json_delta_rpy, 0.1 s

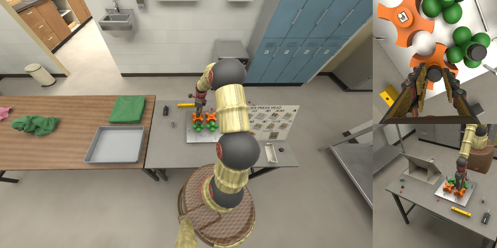R 600 -165 923, 0 1 -100, -69 72 0, 29. Base. Camera 44 164 1739, 51 -20 -84, -37 -93 0

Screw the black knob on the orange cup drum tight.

{"arm": {"position": {"x": -1.0, "y": -0.5, "z": -0.2}, "rotation": {"roll": 0.0, "pitch": 0.0, "yaw": -2.0}, "grip": 0.31}}
